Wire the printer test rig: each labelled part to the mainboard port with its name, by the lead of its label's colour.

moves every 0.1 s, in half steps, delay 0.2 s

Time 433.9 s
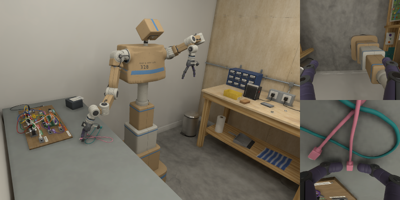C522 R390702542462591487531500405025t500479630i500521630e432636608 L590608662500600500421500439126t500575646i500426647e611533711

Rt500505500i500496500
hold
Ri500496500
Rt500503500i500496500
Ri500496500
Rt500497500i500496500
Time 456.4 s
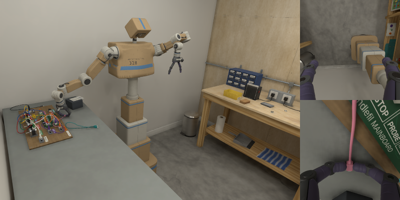C522 R328702624503595531401500511009t500487631i500512631e368625650 L564608694500600500420500440126t500575646i500426647e585533743

Rt500513489i500478483
Rt500515489i500477482
Rt500516490i500475483
Rt500515490
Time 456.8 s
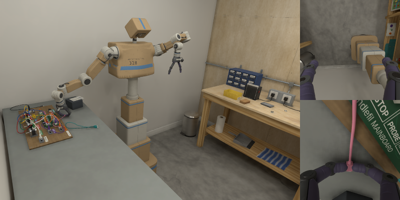C522 R328702624503595531401500511007t500488629i500511630e368625650 L564608694500600500420500440126t500575646i500426647e585533743

Ri500475482
hold
R500492502
R500482502
R498466500498500501500
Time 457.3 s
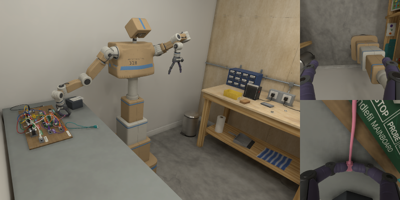C522 R327702624503595531401500511006t500488630i500511630e368625650 L564608694500600500420500440126t500575646i500426647e585533743

R494448492495502503500
R482434479490506508500
R470426464484508517500
R463422452476512521500
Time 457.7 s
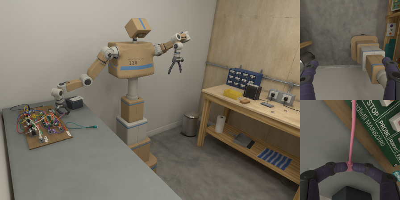C522 R326694622502596529401498512006t500488630i500511630e370626650 L564608694500600500420500440126t500575646i500426647e585533743

R463420443469516523500
R470422445467518525500
R482422448465518526500
R493420455463518524500
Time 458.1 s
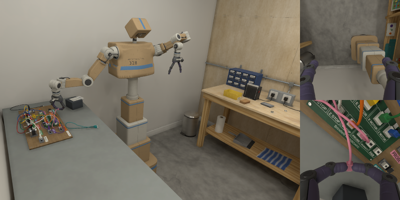C522 R319678611489599511404487523006t500488630i500511630e373627647 L564608694500600500420500440126t500575646i500426647e585533743

R500416459461518523500e539512477
R507412463460520521500
R516408469460518521500
R521402474460516521500
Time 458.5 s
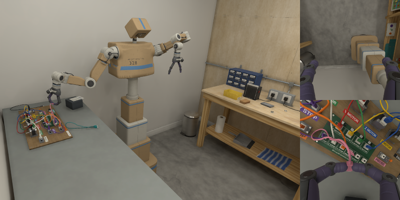C522 R317662600472595487411479540006t500488630i500511630e382630642 L564608694500600500420500440126t500575646i500426647e585533743

R524398477462514519500
R516404483465514518500
R502418490469512517500
R489440495476508513500e510494484
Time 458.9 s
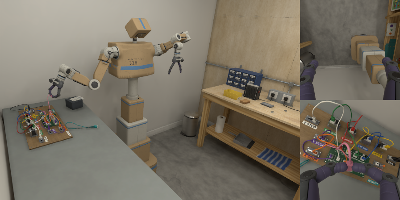C522 R321641594456583466419480556006t500488630i500511630e392631636 L564608694500600500420500440126t500575646i500426647e585533743

R484462500484504508500
R485480501491502504500
hold
hold
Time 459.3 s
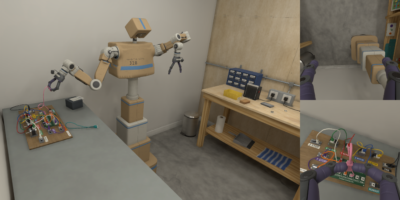C522 R318631592448573456424483563006t500488630i500511630e393630634 L564608694500600500420500440126t500575646i500426647e585533743

hold
hold
R499498504
hold
